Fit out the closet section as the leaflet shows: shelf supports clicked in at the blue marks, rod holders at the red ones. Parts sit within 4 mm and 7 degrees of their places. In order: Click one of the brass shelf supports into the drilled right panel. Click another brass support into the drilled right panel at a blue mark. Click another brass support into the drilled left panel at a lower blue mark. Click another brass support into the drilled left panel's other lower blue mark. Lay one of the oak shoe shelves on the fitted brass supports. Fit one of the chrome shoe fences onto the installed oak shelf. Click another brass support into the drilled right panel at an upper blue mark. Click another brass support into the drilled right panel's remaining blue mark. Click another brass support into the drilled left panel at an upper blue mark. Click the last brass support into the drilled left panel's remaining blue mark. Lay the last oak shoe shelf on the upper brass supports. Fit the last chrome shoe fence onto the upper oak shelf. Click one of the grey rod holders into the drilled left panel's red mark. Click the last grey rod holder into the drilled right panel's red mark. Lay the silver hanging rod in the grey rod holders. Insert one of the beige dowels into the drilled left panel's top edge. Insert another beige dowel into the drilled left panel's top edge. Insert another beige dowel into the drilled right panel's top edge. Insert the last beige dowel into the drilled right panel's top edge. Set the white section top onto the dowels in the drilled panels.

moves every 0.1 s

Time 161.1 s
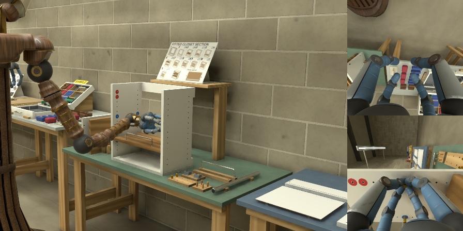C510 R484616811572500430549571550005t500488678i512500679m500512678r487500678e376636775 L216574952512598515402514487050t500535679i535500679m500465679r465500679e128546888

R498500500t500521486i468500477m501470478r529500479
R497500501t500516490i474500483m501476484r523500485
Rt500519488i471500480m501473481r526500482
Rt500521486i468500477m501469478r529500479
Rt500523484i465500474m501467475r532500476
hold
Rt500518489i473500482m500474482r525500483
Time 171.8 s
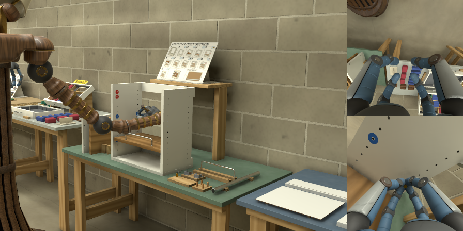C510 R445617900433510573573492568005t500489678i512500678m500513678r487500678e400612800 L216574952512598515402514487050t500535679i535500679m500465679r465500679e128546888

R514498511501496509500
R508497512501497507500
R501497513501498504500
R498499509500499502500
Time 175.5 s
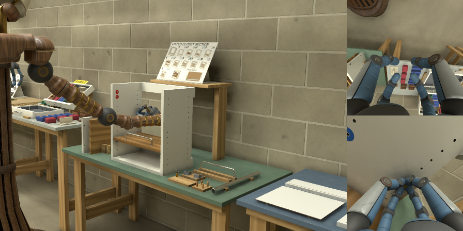C510 R443616912429500571571500571005t500489678i512500678m499513678r487500678e403604810 L217573952512598515402514488050t500535679i535500679m500465679r465500679e128546888

hold
hold
hold
hold
R498499499
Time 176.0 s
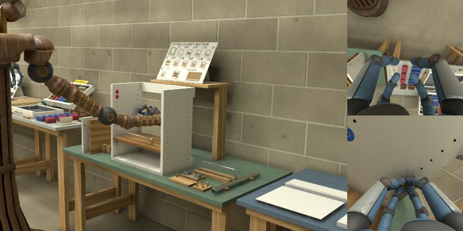C510 R443616912429500570570500571005t500489678i512500678m500513678r487500678e403603810 L217573952512598515402514488050t500535679i535500679m500465679r465500679e128546888

R500499498
R501499497
R501499496
hold
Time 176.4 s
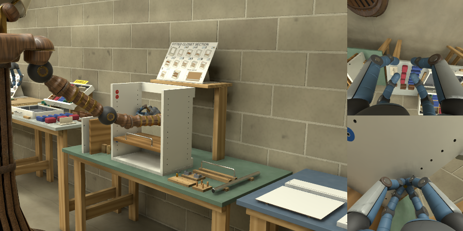C510 R443616912429500570570500571005t500489678i512500678m500513678r487500678e403602810 L217574952512598515402514487050t500535679i535500679m500465679r465500679e128546888

hold
Rt500512493i483500489m500483490r517500490
R501499497t500501500i499500500m500499500r501500500
Rt500499500i501500500m500501500r499500500
Rt500499499i501500499m500501499r499500499
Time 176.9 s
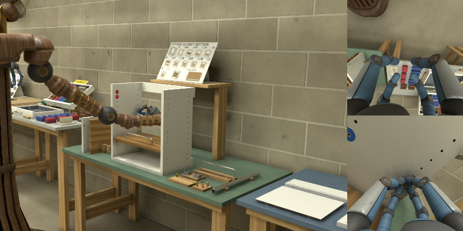C510 R443616912429500570570500571009t500487679i514500679m500516679r485500679e404602810 L217573952512598515402514488050t500535679i535500679m500465679r465500679e128546888

R503499494t500499499i501500499m500501499r499500499
R507499491t500498499i502500499m500502499r498500499
R510499486499501498500t500491500i509500500m500508500r491500500
R511500481498502494500t500491501r492500501
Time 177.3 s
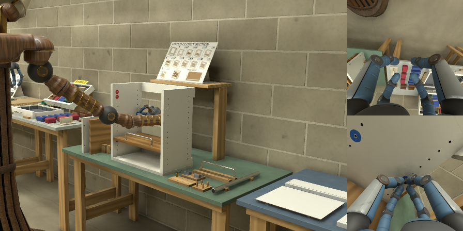C510 R446616907430502571571499570020t500481678i519500678m500520678r480500678e405602808 L217574952512598515402514488050t500535679i535500679m500465679r465500679e128546888

R506501480496503490500m500505501
R499500483495504487500
R496501483495505485500t500499500
R496501476495505483500
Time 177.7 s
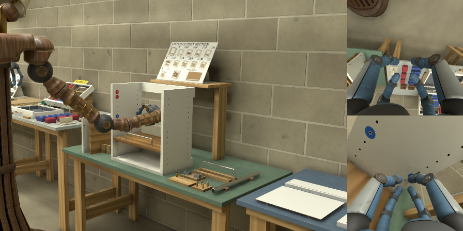C510 R446618900437523575574489566027t500477679i524500678m500524679r477500679e400612800 L217573952512598515402514488050t500535679i535500679m500465679r465500679e128546888

R498501469495506482500
R499500461495507480500
R500500452496507478500
R502501446496507477500
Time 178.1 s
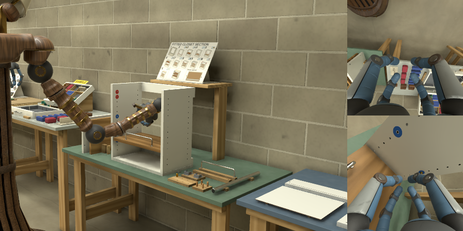C510 R447619881459546578575469558027t500477679i524500679m500524679r477500679e390625788 L217574952512598515402514488050t500535679i535500679m500465679r465500679e128546888

R503502442496507477500
R503501440497506478500
R504501440497506479500
R505503441496506479500
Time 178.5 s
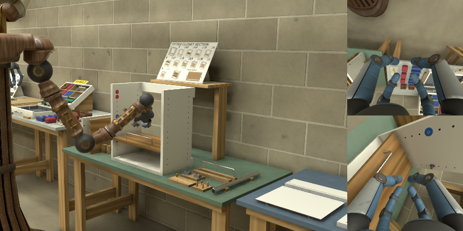C510 R449620855487561579567447552027t500477679i524500679m500523679r477500679e378635776 L217573952512598515402514488050t500535679i535500679m500465679r465500679e128546888

R507506441496505480500
R509508441496504482500
R511511442496503483500
R513515443495501484500
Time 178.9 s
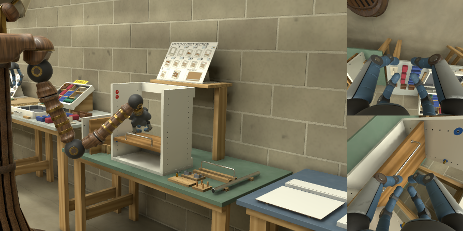C510 R453624829511566575553433552027t500477679i524500679m500523679r477500679e366641767 L217574952512598515402514488050t500535679i535500679m500465679r465500679e128546888

R515518444494500486500
R518521446494500489500
R520523448493499490500
R521526450492498492500
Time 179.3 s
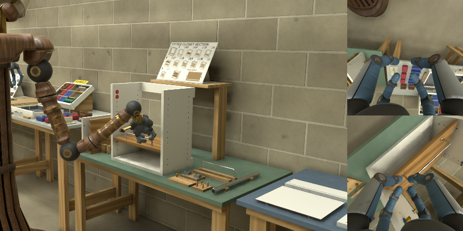C510 R461634805521570568539430559027t500477679i524500679m500523679r477500679e361643762 L217573952512598515402514488050t500535679i535500679m500465679r465500679e128546889

R522528453492497494500
R524530455492496496500e510496487
R526532457490495497500
R530532459488494497500
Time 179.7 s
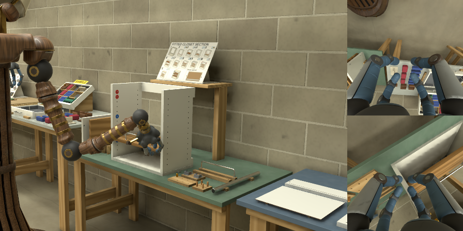C510 R472648785521577560530436571027t500477679i524500679m500523679r477500679e365642757 L217573952513598515402514488050t500535679i535500679m500465679r465500679e128546889

R534532464485493498500
R537529475481491500500
R540524488478489501500
R539517503476488502500
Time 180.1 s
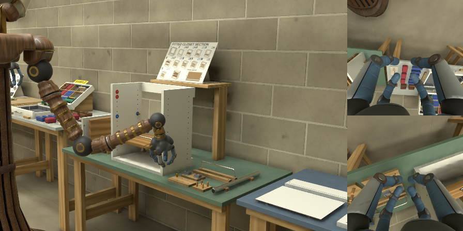C510 R489661775512591539517459590027t500476679i524500679m500523679r477500679e381634753 L217573952512598515402514488050t500535679i535500679m500465679r465500679e128546889

R536510516475488504500
R533506523476489504500
R531505525478489503500
R524507520482491502500
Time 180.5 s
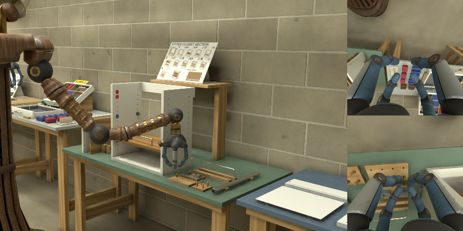C510 R503665783500600508502492600027t500476679i524500679m500523679r477500679e401619758 L217573952512598515402514488050t500535679i535500679m500465679r465500679e128546889

R514510512489495500500
R506509507495498499500
R501505503498499499500
hold
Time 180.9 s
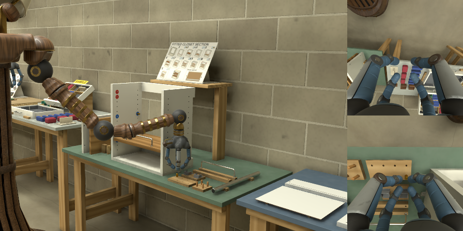C510 R506669785500600500498500600027t500476679i524500679m500523679r477500679e406614761 L217573951512598515402514488050t500535679i535500679m500465679r465500679e128546888

hold
hold
hold
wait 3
R500499501
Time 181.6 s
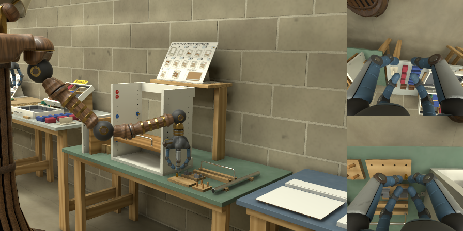C510 R506669786500600500498500600027t500476679i524500679m500523679r477500679e406615761 L217573952512598515402514488050t500535679i535500679m500465679r465500679e128546888

hold
hold
hold
R498510500
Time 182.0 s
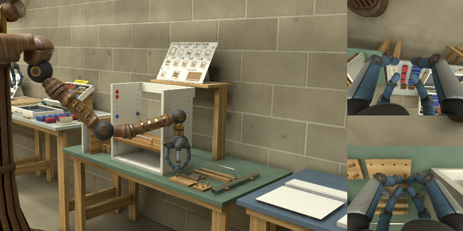C510 R506669786500600500498500600027t500476679i524500679m500523679r477500679e406614762 L217573952512598515402514488050t500535679i535500679m500465679r465500679e128546888

R497521500
R497525500
R499522500500500500500
R499512500
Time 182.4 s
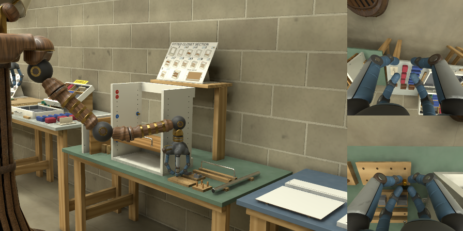C510 R505679786500600500498500600027t500476679i524500679m500523679r477500679e404616762 L217573952512598515402514488050t500535679i535500679m500465679r465500679e128546888

hold
hold
hold
hold
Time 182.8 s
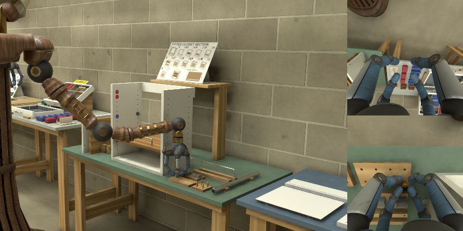C510 R505679786500600500498500600027t500476679i524500679m500523679r477500679e404616762 L217573952512598515402514488050t500535679i535500679m500465679r465500679e128546888

Rt500505500i496500500m500495500r505500500
hold
Rt500505500i496500500m500495500r505500500
Rt500505500i495500500m500494500r505500500
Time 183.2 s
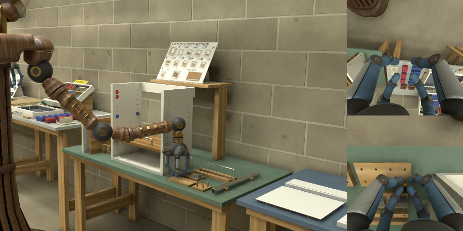C510 R505679786500600500498500600017t500482679i520500679m500519679r482500679e404616762 L217573952512598515402514488050t500535679i535500679m500465679r465500679e128546888

Rt500505500i495500500m500495500r505500500
Rt500505500i495500500m500494500r505500500
Rt500505500i495500500m500494500r506500500
Rt500500499i495500500m500499499r503500500
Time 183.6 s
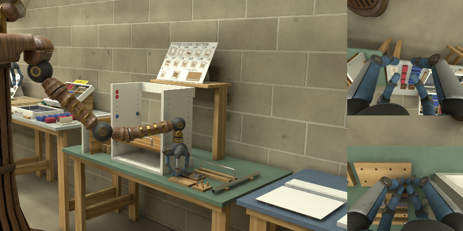C510 R505679786500600500498500600008t500486680i515500679m500514681r486500680e404616762 L217573952512598515402514488050t500535679i535500679m500465679r465500679e128546888

Rt500499499i497500500r501500499
Rt500511494i487500492m500484491r515500491
Rt500520489i476500483m500472483r527500482
Rt500520489i474500482m500472483r528500482
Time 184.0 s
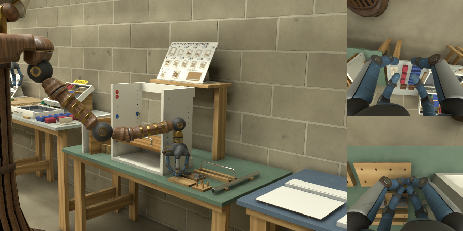C510 R505680786500600500498500600005t500487679i513500679m500512679r487500679e404616762 L217573952512598515402514488050t500535679i535500679m500465679r465500679e128546888

Rt500518489i477500484m500474483r526500483
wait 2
R500491499
R500482499
R499478499
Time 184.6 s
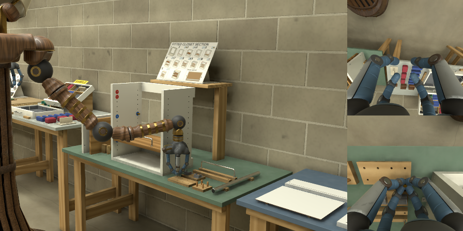C510 R505676786500600500498500600005t500488679i513500678m500512679r488500679e404616762 L217573952512598515402514488050t500535679i535500679m500465679r465500679e128546888

R497477498502501500500
R487479491509503499500
R476484483517505497500t500520488i474500482m500471481r528500481
R469490477523506496500t500522486i471500479m500468478r531500478
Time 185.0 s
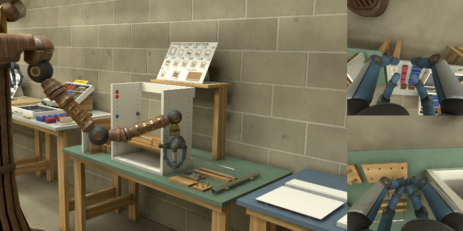C510 R500667783504599513502487599005t500488679i513500678m500512679r488500679e397622758 L217573952512598515402514488050t500535679i535500679m500465679r465500679e128546888

R465492476525507496500t500524484i468500476m500465475r534500475e455532481
R462492483526507497500
R460488494527506498500
R459482510525505500500
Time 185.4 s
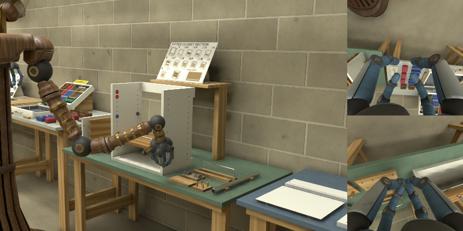C510 R483662778513586549510450586005t500488679i512500678m500512679r488500679e377636753 L217573951512598515402514488050t500535679i535500679m500465679r465500679e128546888

R459476524523504502500
R462473535520503504500
R466472540516501505500
R470473543514499506500
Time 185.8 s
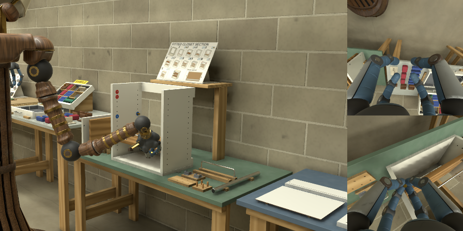C510 R467649793514570570517428568005t500488679i512500678m500512679r488500679e363642757 L217573952512598515402514488050t500535679i535500679m500465679r465500679e128546889

R471474545513498507500
R471474546512497508500
R471475545511495508500
R470476545511494510500
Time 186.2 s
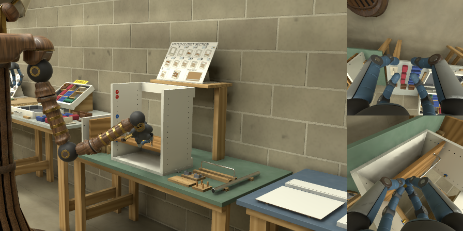C510 R454637814505558581522420556005t500488679i512500678m500512679r488500679e359644761 L217573952512598515402514488050t500535679i535500679m500465679r465500679e128546889

R469477546510493511500
R469478546509491512500
R468479546509490513500
R468480546509489514500
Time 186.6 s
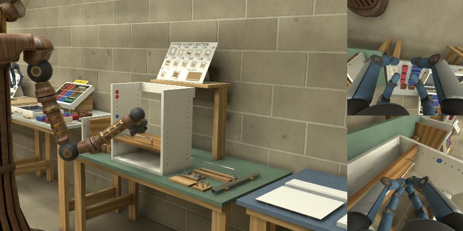C510 R442628832488548587530418549005t500488679i512500678m500512679r488500679e359644765 L217574952512598515402514488050t500535679i535500679m500465679r465500679e128546889

R468481546508488515500
R468482547508486517500e512496509
R470483547508485518500
R476487544509484518500
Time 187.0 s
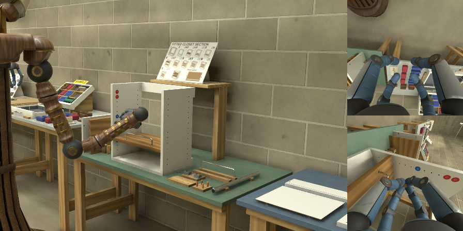C510 R425618856458530586541422547005t500488679i512500678m500512679r488500679e364642770 L217574952512598515402514488050t500535679i535500679m500465679r465500679e128546889

R482491540509483518500i468499475m499466475
R492497532508482518500
R499501524507484516500
R498502518505489511500t500521487i471499479m500469479r531500478
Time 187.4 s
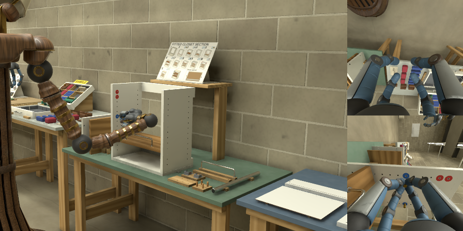C510 R420616870434508575548427549005t500488679i512500678m499512679r488500679e375637778 L217574952512598515402514488050t500535679i535500679m500465679r465500679e128546888

R493501514503495506500t500517490i477499484m500475484r525500483
R493500507501498502500
R497500501m499475484
hold
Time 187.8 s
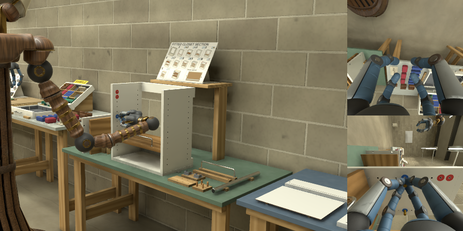C510 R417616875428500569549429551005t500487679i513500678m500512679r488500679e376635781 L217574952512598515402514488050t500535679i535500679m500465679r465500679e128546888

R501500499
hold
hold
hold
hold
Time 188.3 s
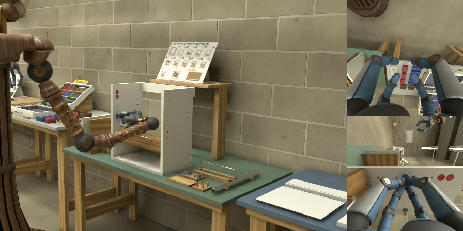C510 R417616875428500570549429551005t500487679i513500678m500512679r488500679e376635781 L217574952512598515402514488050t500535679i535500679m500465679r465500679e128546888

hold
R501499498
hold
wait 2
R497500502
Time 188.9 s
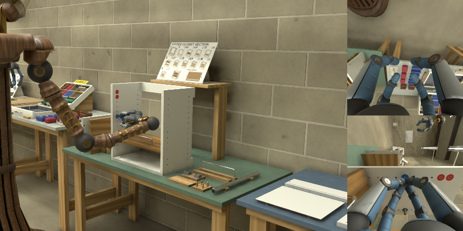C510 R418616875428500570549429551005t500487679i513500678m500512679r488500679e377635781 L217574952512598515402514488050t500535679i535500679m500465679r465500679e128546888

R494500505
R493499506
R494499505
R496500502
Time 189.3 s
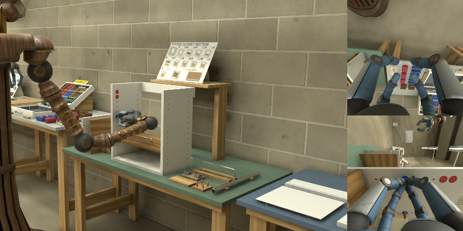C510 R415616878428500570549429551005t500487679i513500678m500512679r488500679e375636781 L217574952512598515402514488050t500535679i535500679m500465679r465500679e128546888

hold
hold
hold
R499500500
R497500502
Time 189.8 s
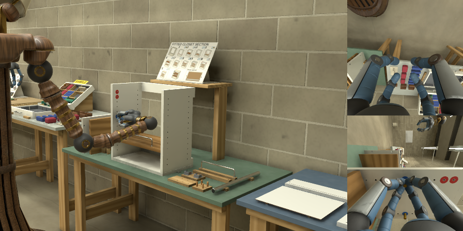C510 R414616878428500570549429551005t500487679i513500678m500512679r488500679e375636781 L217573952512598515402514488050t500535679i535500679m500465679r465500679e128546888

R496499503
R496499502
R496499502
R497499502
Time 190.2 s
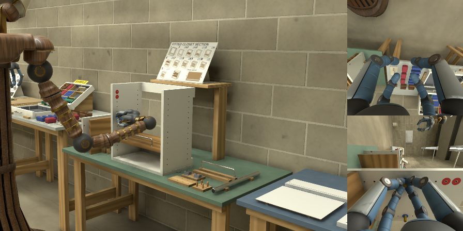C510 R413616880428500570549429551005t500487679i513500678m500512679r488500679e374637782 L217574952512598515402514488050t500535679i535500679m500465679r465500679e128546888

R497499502
R495500503t500519488i475499483m499474483r527500482
R494500504t500521486i472499480m499471480r530500479
R493499505500500500500t500523485i469499477m499468478r533500476
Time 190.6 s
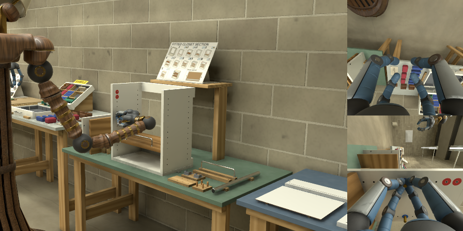C510 R412616881429500570550429550005t500488679i513500678m500512679r488500679e373637782 L217573952512598515402514488050t500535679i535500679m500465679r465500679e129546889

R492499507t499524484i468499476m499466476r534500475
R491499507
R499499500500500500500i468500476m500465474 B500500500
hold
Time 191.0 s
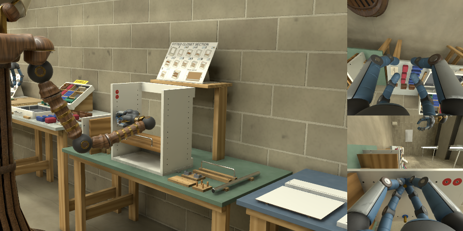C510 R412616881429500570550429550005t500488679i512500678m500512679r488500679e373637782 L218573951512598515402514488050t500535679i535500679m500465679r465500679e129546889

hold
hold
hold
hold
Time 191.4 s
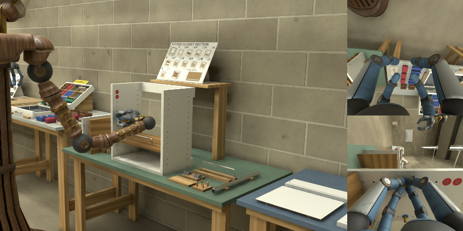C510 R412616881429500570550430550005t500488679i512500678m500512679r488500679e373637782 L217573952512598515402514488050t500535679i535500679m500465679r465500679e128546889

hold
R500499499
R501500498
R502500497t500522486i471500479m500468477r531500478
R503499497t500519488i475500483m500473481r526500482
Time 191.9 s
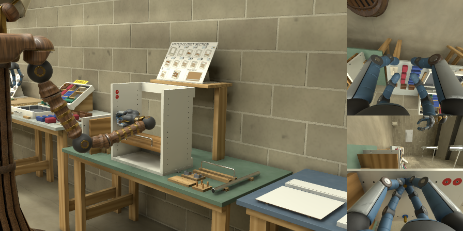C510 R412616881429500570550429550005t500488679i512500678m500512679r488500679e373637782 L217574952512598515402514488050t500535679i535500679m500465679r465500679e128546888

Rt500521487i472500481m500469479r529500480
Rt500523485i469500478m500467476r533500477
Rt500524484i468500476m500465475r534500475
Rm500465474
Rt500519488i475500483m500473482r526500482
R502500497t500507497i491500495m500490495r509500495
R501500498t500499500i501500500m500501500r499500500
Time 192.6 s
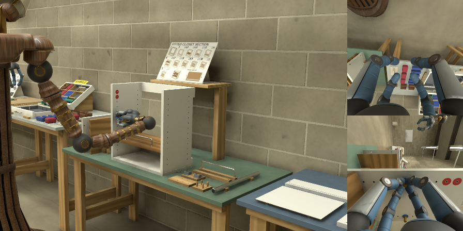C510 R412616880429500570550430550006t500487680i514500679m500513680r487500679e373637782 L217574952512598515402514488050t500535679i535500679m500465679r465500679e129546889

Rt500499500i501500500m500501500r499500500
R502499497t500498499i501500499m500501499r499500499
R504499495t500498499i501500499m500501499r498500499
R507499492t500495499i505500499m500506499r494500499
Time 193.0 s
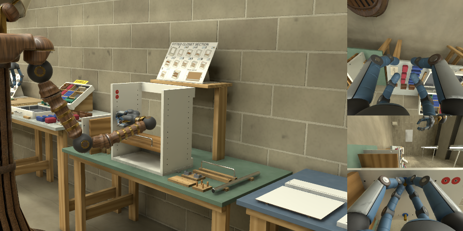C510 R414616879429500570550430550012t500484679i516500678m500515679r485500679e374637782 L217574952512598515402514488050t500535679i535500679m500465679r465500679e129546889

R511497486t500491500i510500500m500510500r490500500
R515493480499502499500t500493500i508500500r492500500
R516482472497506497500i504500501m500505500
R515473463497510496500
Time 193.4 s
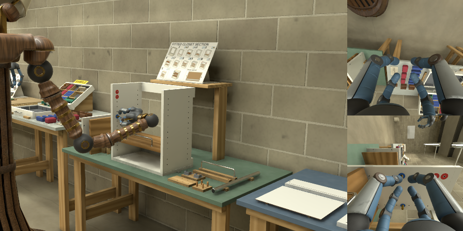C510 R419612872432503573551430550028t500476679i524500678m500524679r477500678e375636779 L217574952512598515402514488050t500535679i535500679m500465679r465500679e129546889

R510476453499513498500
R506485447501516500500
R503494446503516501500
R501500450504514502500
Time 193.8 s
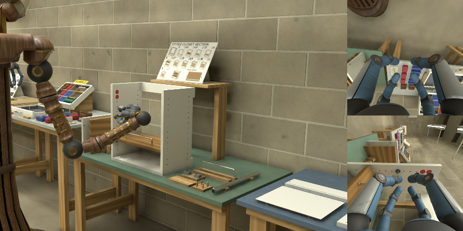C510 R423605847454504589561429535028t500476679i524500679m500524679r476500678e363643770 L217573952513598515402514488050t500535679i535500679m500465679r465500679e129546889

R500502462503511502500
R500502475503507502500
R501501486
R500501494501500501500
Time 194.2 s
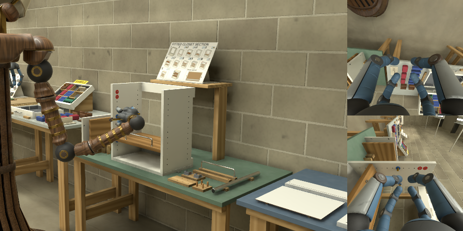C510 R423606838463500593565429526028t500476679i524500679m500524679r476500678e354646766 L217574952512598515402514488050t500535679i535500679m500465679r465500679e129546889

hold
hold
hold
R500498499 L500497498
R501493499e500493499 L500492498e501493501
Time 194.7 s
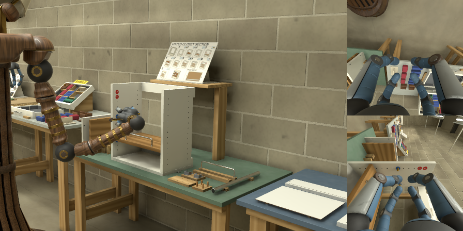C510 R423605838463500593566429526028t500476679i524500679m500524679r476500678e354646766 L217573952512598515402514488050t500535679i535500679m500465679r465500679e129546889

R501485498e500485499 L500485499e501485501
R500479498e500480500 L500479498e501480501
R500475499e501479500 L500474498e501477502
R500474499e502479500 L500473498e501476503
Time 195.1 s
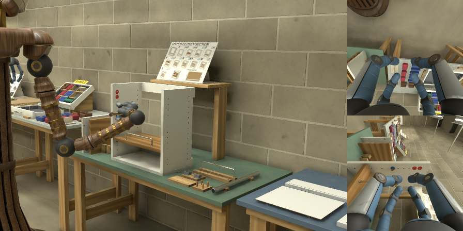C510 R423596838463500593566429526028t500476679i524500679m500524679r476500678e355638766 L217564952513598515402514488050t500535679i535500679m500465679r465500679e129538889

R500478498e501480500 L501477499e501478502
R500481498e499481500 L501480499e501480502
R500482499e499481500 L500481498e501481501
R500481499e500480500 L500480498e500481501
